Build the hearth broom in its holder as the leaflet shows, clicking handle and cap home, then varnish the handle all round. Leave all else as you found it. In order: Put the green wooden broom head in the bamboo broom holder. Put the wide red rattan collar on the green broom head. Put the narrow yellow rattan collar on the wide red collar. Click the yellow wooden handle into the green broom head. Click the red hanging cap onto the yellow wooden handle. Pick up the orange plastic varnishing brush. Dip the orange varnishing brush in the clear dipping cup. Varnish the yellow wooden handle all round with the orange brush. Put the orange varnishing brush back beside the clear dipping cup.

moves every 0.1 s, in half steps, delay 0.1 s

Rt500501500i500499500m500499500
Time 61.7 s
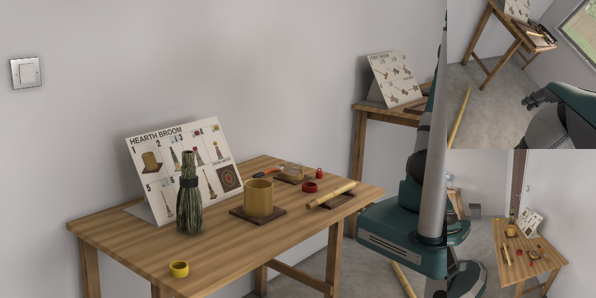C517 R717634698500600500553500585096t515488623i521606624m504606625e662541605

R487498496500498500500t500512501i500488501m500488500
R468496488500496500500t500509501i500492501
R443492479500494500500t500507501i500494500m500495500
R422490473500490500500m500501500
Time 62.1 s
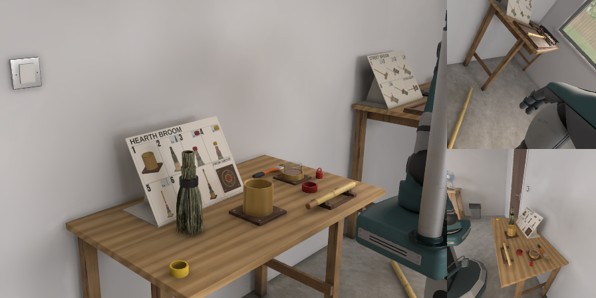C517 R712633696500600500552500585084t515497624i521596625m504596625e660540604

R403488466500486500500t500508501i500495501m500498500
R386484460500484500500t500501500i500499500m500500499
R374482457498482502500t500508501i500494501m500497500
R369482456498480502500t500498500i500501500m500499500
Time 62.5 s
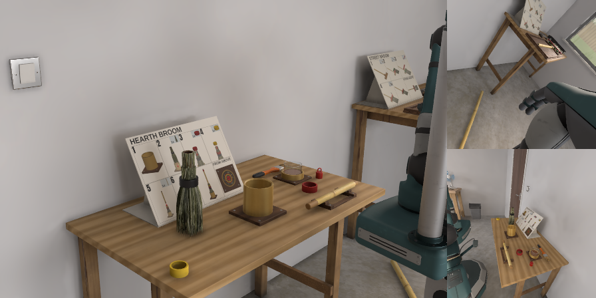C517 R689630687501600500542499591077t515502625i521592626m504596625e648531591

R368484458498478502500t500507500i500496500m500496500
R366482456498476502500t500496499i500502499m500499500
R366482456498474502500t500503500i500497500m500497500
R366482458498474502500t500495499i500503499m500501500
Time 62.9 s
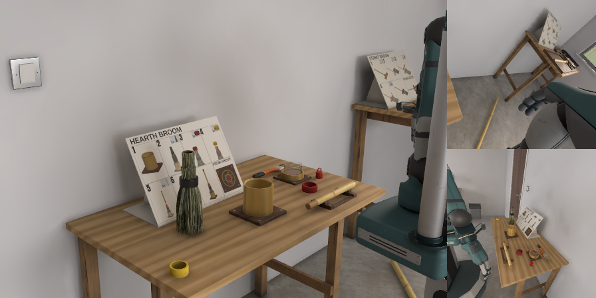C517 R666627679500600500528500596073t515504625i521591626m504593625e641528581

R364482459499472504500i500502500m500501500
R362482459499470504500m500501500
R362482457498468502500
R362482457498466502500
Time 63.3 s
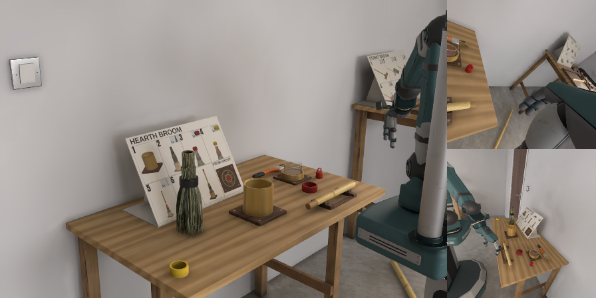C517 R640623670500600500508500600078t515501624i521593625m504593625e636526567

R362482457499466504500
R359484455499466504500
R359484455499464504500
R359484453497462504500
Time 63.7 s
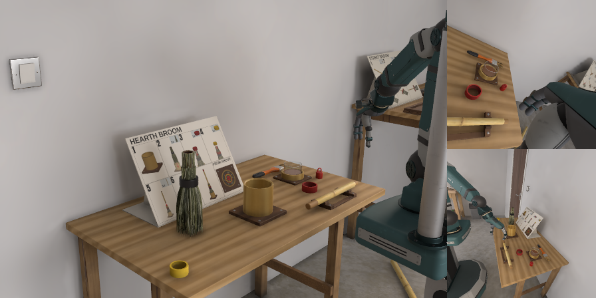C517 R615620661499600499484501599078t515500624i521593626m504593625e637526558

R359484453497462504500
R359484451499464504500
R359484449499464504500
R359484449499464504500
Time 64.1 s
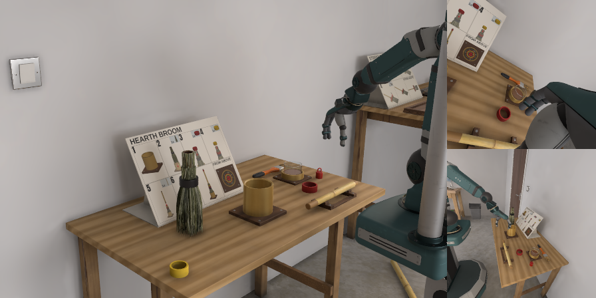C517 R589617652498600498460501592078t515500624i521593626m504593625e639526556

R358486447497466504500
R360486447497468504500
R360484445499468504500
R360484445499470504500
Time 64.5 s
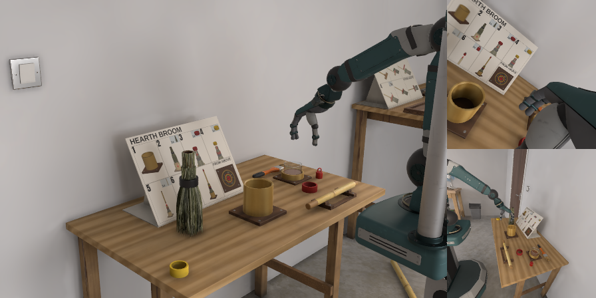C517 R562614643498600496439502580078t515500624i521593626m504593625e638526562

R362484445499470504500
R364484445498472502500
R364482445498472502500
R364480445500474502500
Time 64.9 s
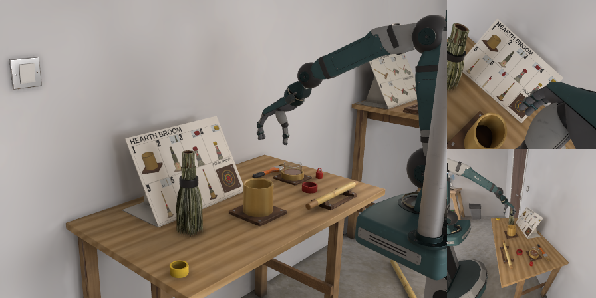C517 R536611633498600495424502565078t515500624i521593626m504593625e629526570

R364480443500474502500
R366478442502474502500
R368476444502476502500
R370476446502476502500
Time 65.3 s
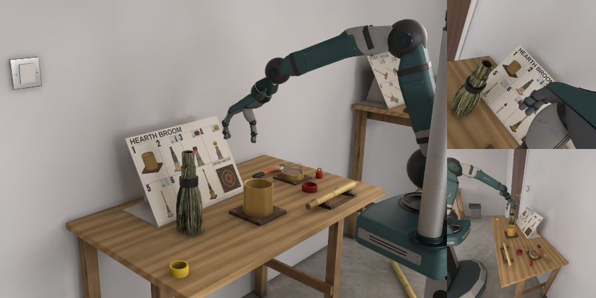C517 R510607623499600495414502550078t515500624i521593626m504593625e615529575

R381478448504478501500
R391482453504478501500
R406486461504482501500
R419494468504484501500
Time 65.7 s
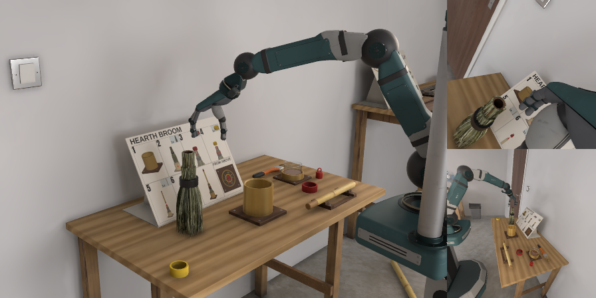C517 R485602613500600498406501535078t515500624i521593626m504593625e596537578

R440504473504488500500
R459514481502492500500
R478516489502496502500
hold
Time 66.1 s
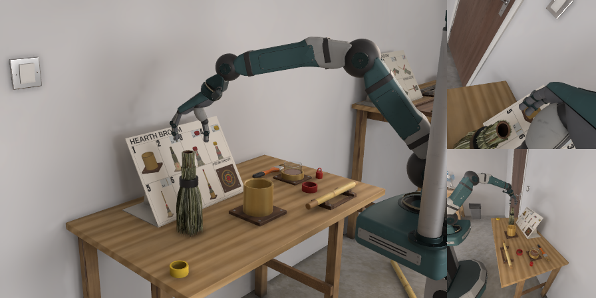C517 R475604609501600500404501529078t515500624i521593626m504593625e588542579

hold
R500498500500500500500
R498500500
hold
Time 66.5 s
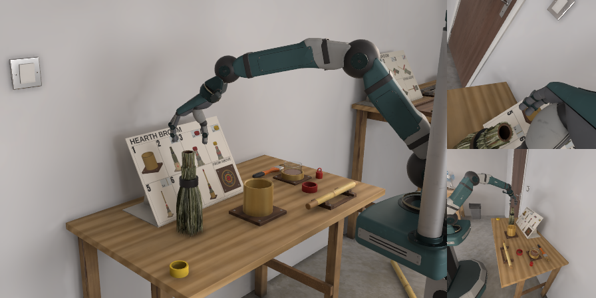C517 R475604609500600500404500529078t515500624i521593626m504593625e588542579

Rt500502500i500499500m500499500
R498514498t500506500i500496500m500495500
R496536497
R494554497t500506500i500496500m500495500
R496560499t500505500i500496500m500495500
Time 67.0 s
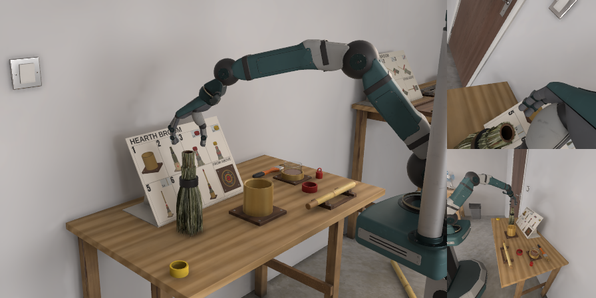C517 R474608608500600500404500529070t515505624i521590625m504590625e587543579

R498552498t500505500i500495500m500495500
R500542500t500505500i500495500m500495500
R500524500t500505500i500495500m500495500
R500510500t500504500i500495500m500495500
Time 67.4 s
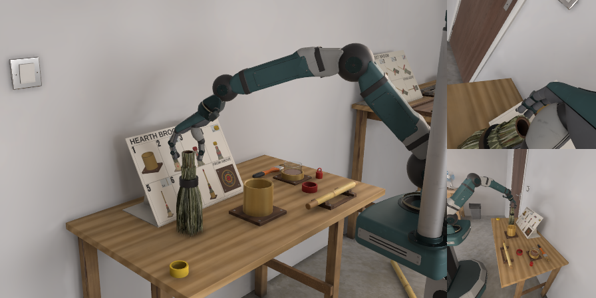C517 R474618608500600500404500528059t515511624i521584625m504584625e585545579

Rt500504500i500495500m500495500
Rt500504500i500495500m500495500
Rt500504500i500495500m500495500
Rt500504500i500495500m500495500
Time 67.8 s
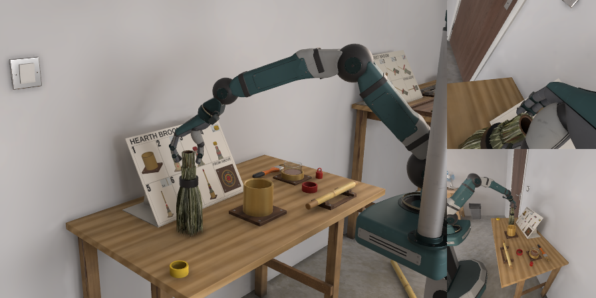C517 R474620608500600500404500528047t515516624i521578626m504577625e585545579

Rt500504500i500495500m500495500
Rt500504500i500495500m500495500
Rt500504500i500495500m500495500
Rt500504500i500495500m500495500
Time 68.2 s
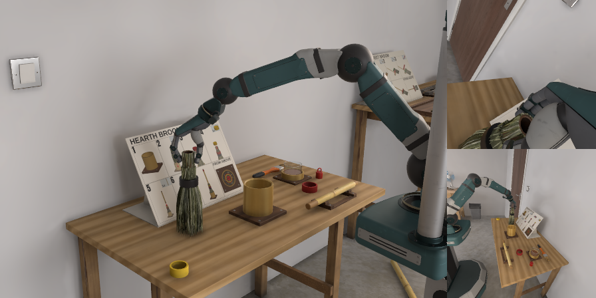C517 R474620608500600500404500528035t515520624i521571626m504571625e585545579

Rt500499500i500494500m500501500
Rt500505499i500497499m500499499
Rt501512498i500494498m500497499
Rt501518496i500492497m500495498
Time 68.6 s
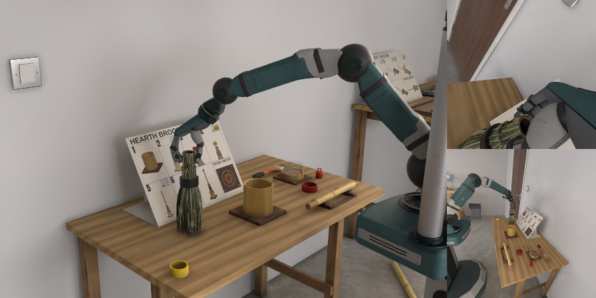C517 R474620608500600500404500528034t515520624i521568626m504570625e585545579

Rt501513497i500493498m500496499
Ri499492498m500495498
Rm500495499
R500484500
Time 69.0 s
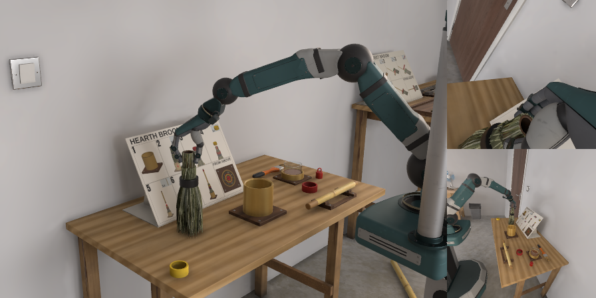C517 R474620608500600500404500528032t515522624i521569625m504569625e585545579

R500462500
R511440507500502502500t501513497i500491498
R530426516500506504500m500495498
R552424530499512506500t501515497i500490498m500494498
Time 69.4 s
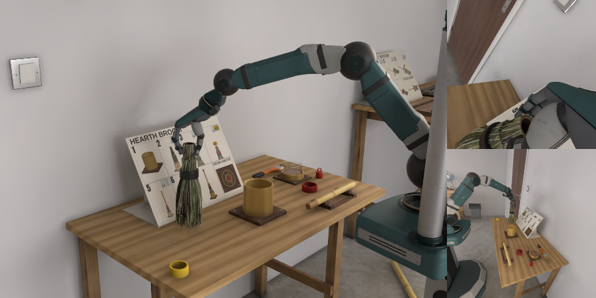C517 R475612609499600500404499529032t516522624i521569625m504569625e586543579

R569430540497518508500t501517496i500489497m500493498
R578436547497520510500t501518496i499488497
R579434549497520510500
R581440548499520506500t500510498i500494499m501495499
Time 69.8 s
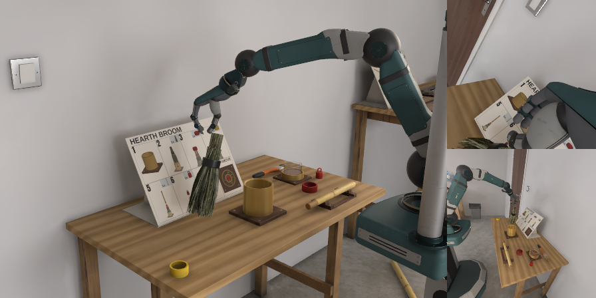C517 R491595618491600499410492543007t516538621i520557622m504563623e604533577

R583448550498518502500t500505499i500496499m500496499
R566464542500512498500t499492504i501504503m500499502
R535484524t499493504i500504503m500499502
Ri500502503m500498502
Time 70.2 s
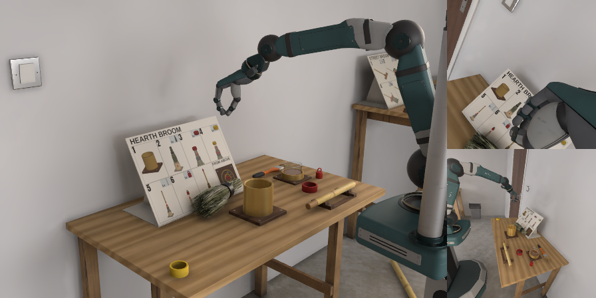C517 R503588625490599499414492550009t516535623i521559625m504561625e614530575

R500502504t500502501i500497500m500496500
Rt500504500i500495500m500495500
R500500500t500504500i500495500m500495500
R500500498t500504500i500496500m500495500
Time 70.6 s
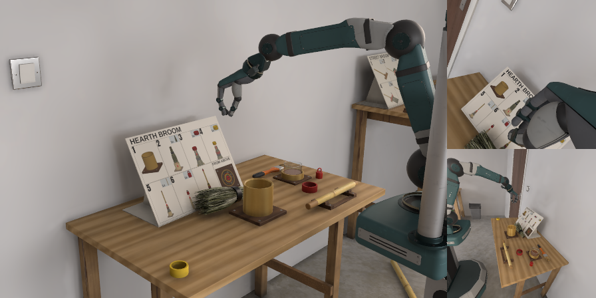C517 R503588626491600499414492550002t515538624i521555626m504555625e614530575

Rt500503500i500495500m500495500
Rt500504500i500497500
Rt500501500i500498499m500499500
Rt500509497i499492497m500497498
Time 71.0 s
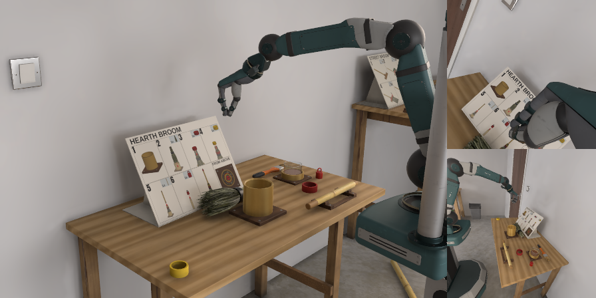C517 R503588625491600499414492550000t515540624i521551626m504551625e614530575

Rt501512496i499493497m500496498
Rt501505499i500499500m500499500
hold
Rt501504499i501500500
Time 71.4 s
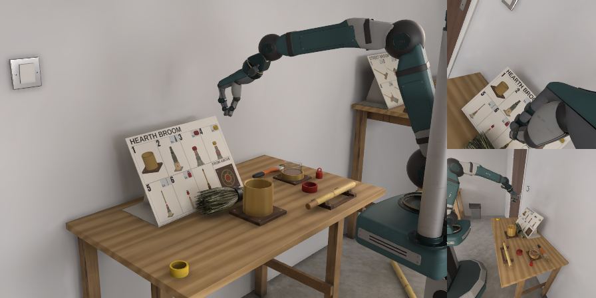C517 R503588625491600499414492550000t514540625i521549625m504549625e614530575

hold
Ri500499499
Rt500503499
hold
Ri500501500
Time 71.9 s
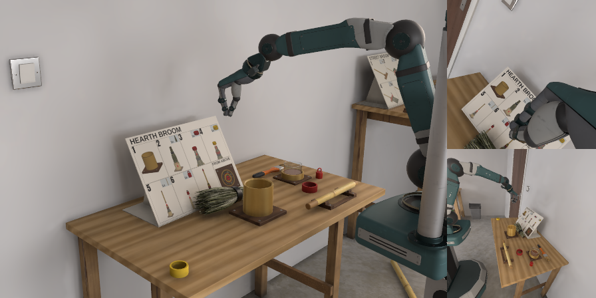C517 R503588625491600499414492550000t514539625i522549625m504549625e614530575

hold
hold
hold
hold
hold
hold
hold
hold
Ri501502500
Rt501503499
hold
Rt500503499
Ri500502500
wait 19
R501520512500502500500t500501499i501506501m500502500
R501542524498506500500t500486501i502519503m500514502
R501564538496510499500t500469501i503537503m500532503
R502578546496510499500t500461500i501541500m500540500
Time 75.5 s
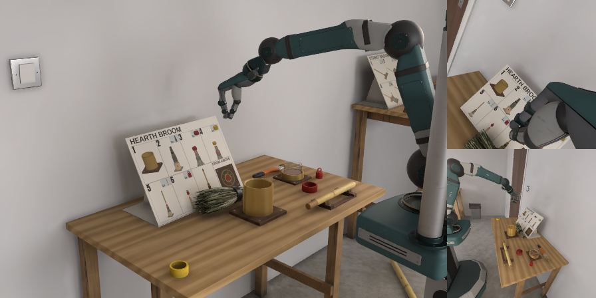C517 R503593628491600498415493553010t514532625i522558628m504558626e611531577

R503588554498512498500t501472498i499530497
R505594556496512499500i498517497m500515498
R505594556496512499500i499510497
R505596556496512499500i499503498
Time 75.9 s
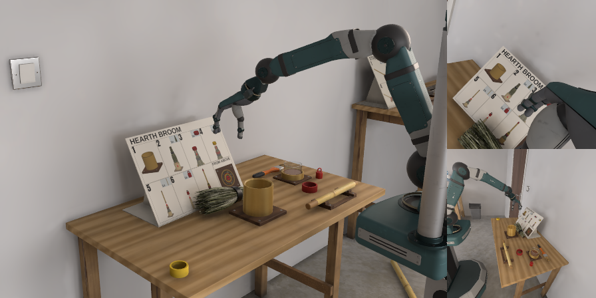C517 R504609638492600497419496559077t515500624i522592627m504592626e606533582

R505596558496512499500
R505594560496512499500t500500501i499498500
R505588560496512500500i500499500
R505582556496512500500
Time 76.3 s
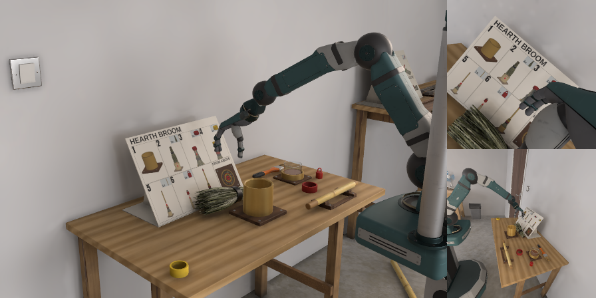C517 R504631650493600494426499567081t515498624i521595626m504594626e596541593

R504572546498510500500
R502562534498506500500
R503550522500504500500
R501538512
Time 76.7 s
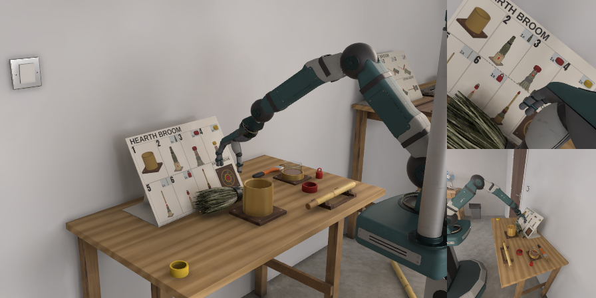C517 R505644658493599492430501571080t515499625i521594625m504594626e592547598

R500522504
hold
hold
hold
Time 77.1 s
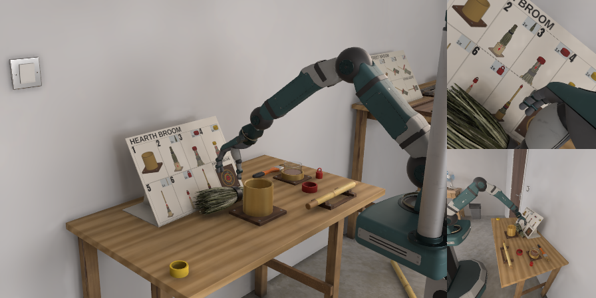C517 R505649659493599492430501572080t515499625i521594625m504594626e590549600

R500520498500498498500t500503500i500497500m500498500
R500542496499496494500
R498558496499494492500t500501500i499500500m500500499
R498562496499494492500t500503500i500497500m500498499
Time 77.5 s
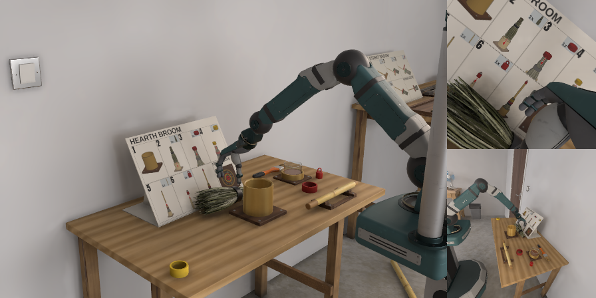C517 R505655659496600492429503570075t515501625i521591625m504592626e588551601

R497560494499496494500t500501500i500499500m500499500
R497554494500496498500t500504500i500496500m500498500
R500544496t500500499i500501500m500500501
R502532498
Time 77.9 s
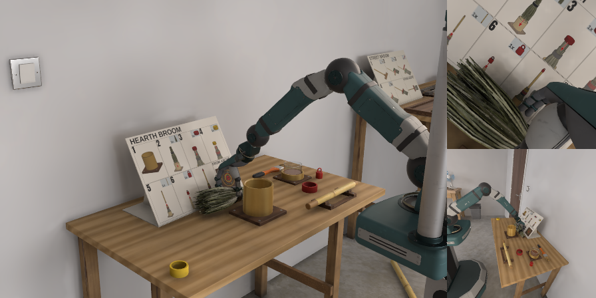C517 R504667658499600491427505568071t515504625i521589625m504591625e584557604

R502516498500500500500t500498500m500501500
R500504500
R500500500
hold
Rt500504500i500495500m500495500
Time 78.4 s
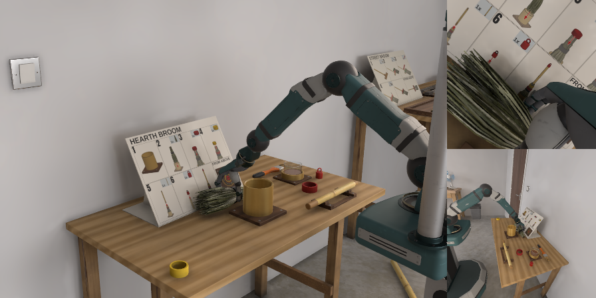C517 R504670658499600491427506568074t515502625i521591625m504592625e582559605

hold
Rt500504500m500495500
Rt500504500i500501500m500495500
Rt500504500i500502500m500495500
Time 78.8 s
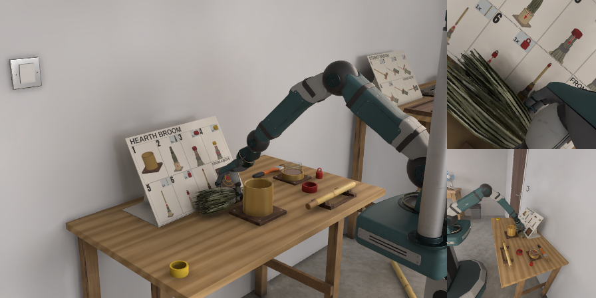C517 R504670658499600491427505568066t515506625i521587625m504586625e582559605

Rt500504500m500495500
Rt500504500m500495500
Rt500499500m500498500
Rt500509499i500494500m500497499
Rt501519498i500487500m500494499
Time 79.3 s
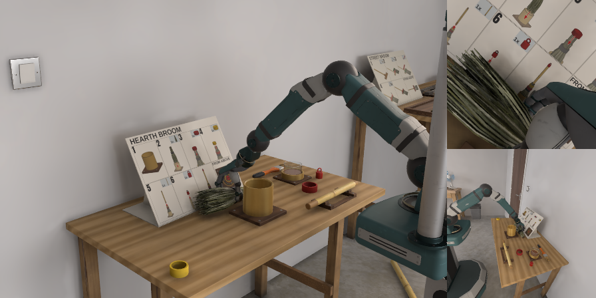C517 R504670658499600491427505568062t515509625i521589625m504582626e582559605

Rt502527496i500483499m500492498
Rm500491498
Rt502527495i500482498m500489498
hold
hold
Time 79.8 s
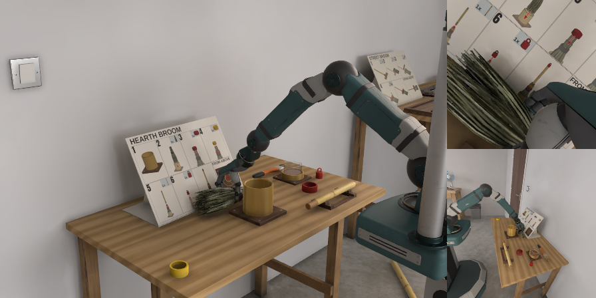C517 R504670658499600491427505568056t515512624i521585625m504580625e582559605

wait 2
R500476500
R498450500
R496418502504496501500
R494404503510490503500
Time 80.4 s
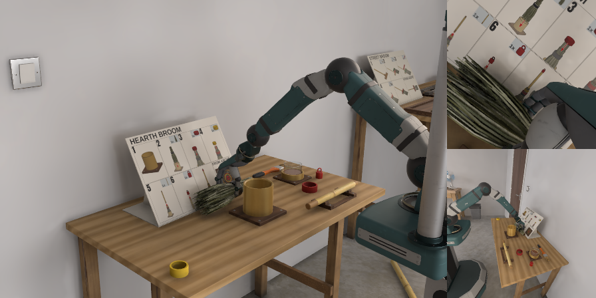C517 R504663658499600492426505568056t515512624i521585625m504580625e584557604

R489404505525478505500
R485416508539466507500
R487426506549460508500
R492432501553460507500
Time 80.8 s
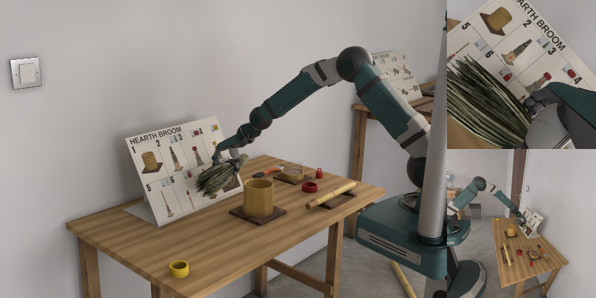C517 R502645660495599512415489552056t515512624i521585625m504580625e590548599

R505432493555462505500
R516428486555466503500
R531422478557468501500
R541424471558470499500
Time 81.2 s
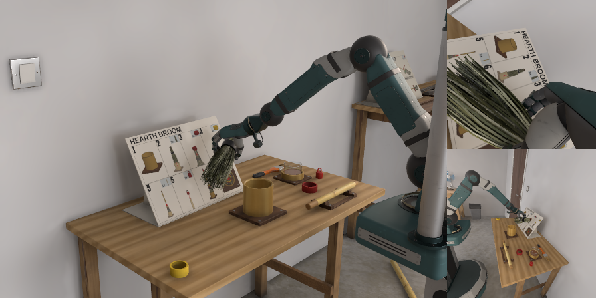C517 R504628660483584551406471516056t515512624i521585625m504580625e600538590

R550430464560472496500
R554436461562476496500
R555446459562478496500
R555460459562482494500
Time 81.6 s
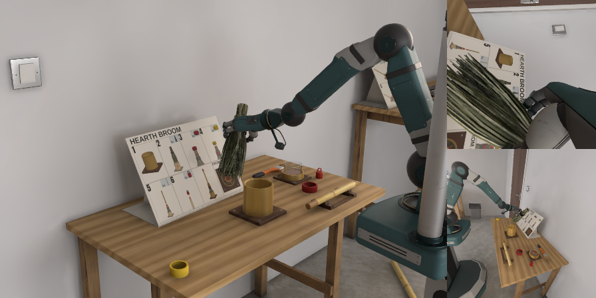C517 R513615654473560576405471489056t515512624i521585625m504580625e609532583

R553476459562484494500
R548488462562488494500
R540500467558490495500
R537508471552494496500
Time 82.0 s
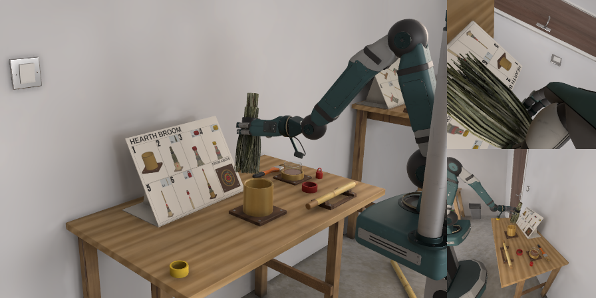C517 R524608645465519592406486468056t515512624i521585625m504580625e616529577

R529516476544496497500
R524522479536498498500
R516528486526500497500
R511530493518500498500
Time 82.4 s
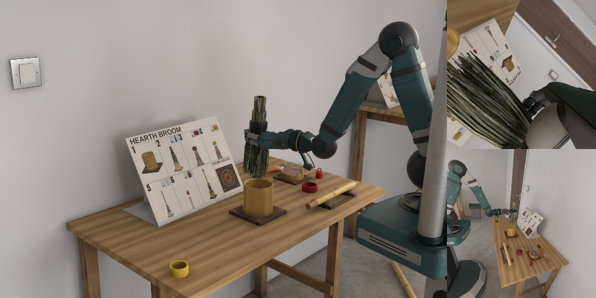C517 R529611640464497593407497464056t515512624i521585625m504580625e612531579

R506520497
hold
hold
hold
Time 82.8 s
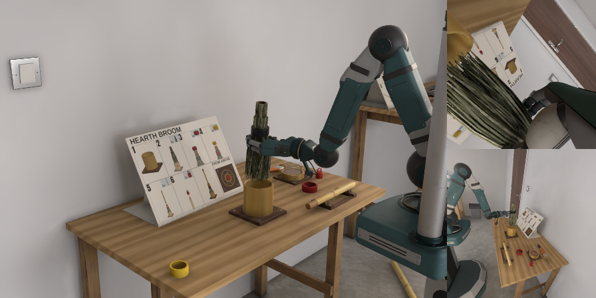C517 R530614640464492593407499464056t515512624i521585625m504580625e606533583

hold
R500502500498500500500
R500504500496500499500
R502506502494500497500
R502504502494500497500
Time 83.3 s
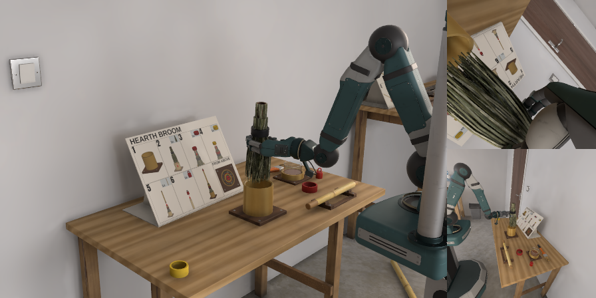C517 R530615640464494593407499464056t515512624i521585625m504580625e606533582

R502506502494500497500
R500506502494500497500
R500508500
R502508500496500500500
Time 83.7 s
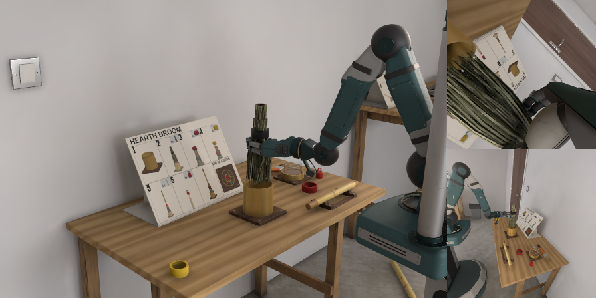C517 R530616640464499593407500464056t515512624i521585625m504580625e608533582

R500510500498500500500
R500510500
R500510500
R500510500
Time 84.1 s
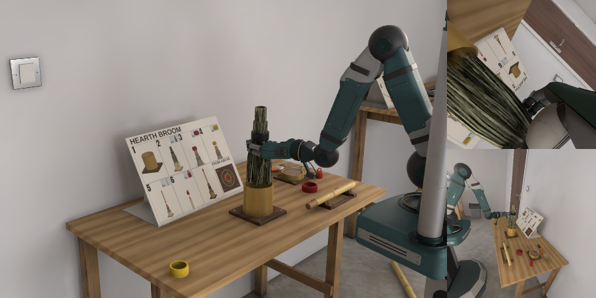C517 R530619640464500593407499464056t515512624i521585625m504580625e606533583

R500510500
R500510500
R500506500
hold
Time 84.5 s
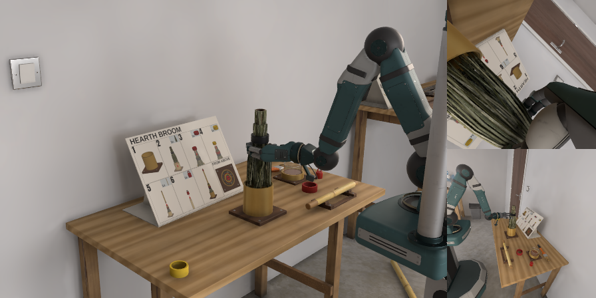C517 R530621640464500593407499464056t515512624i521585625m504580625e604535584

hold
R502522500
R502544500
R500564500
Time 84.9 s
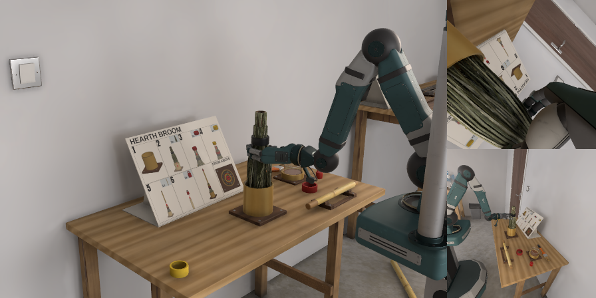C517 R530625640464500593407499464056t516512624i521585625m504580625e600537587

R500568500
R500566500
R500558500
R500544500
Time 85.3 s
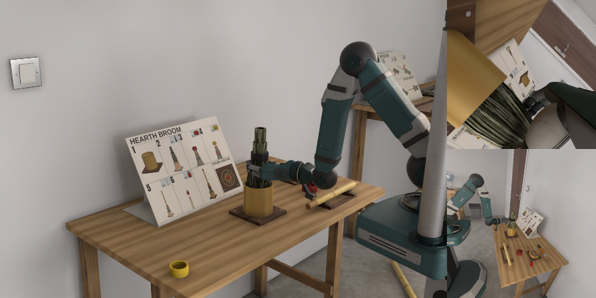C517 R530638640464500593407499464056t516512624i521585625m504580625e588547594

R500530500
R502516500
hold
hold
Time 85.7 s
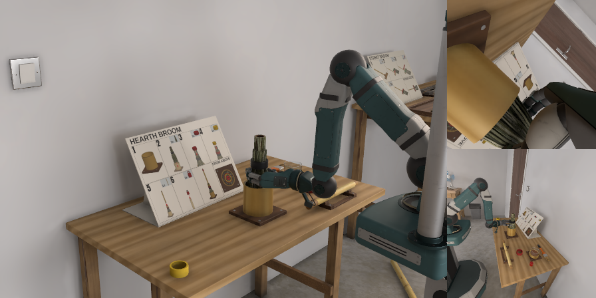C517 R530642640464500593407499464056t515512624i521585625m503580625e585550596

Ri499482499m502489498
Rt501520497i499487499m501492498
Rt500507500i500495500m500497500
R502498498t500499500i500501500m499501500
R501496496t500497500i501503500m500503500
R503490496t500496500i500505500m500505500
R505478489500498500500t500483499i500516499m500517499
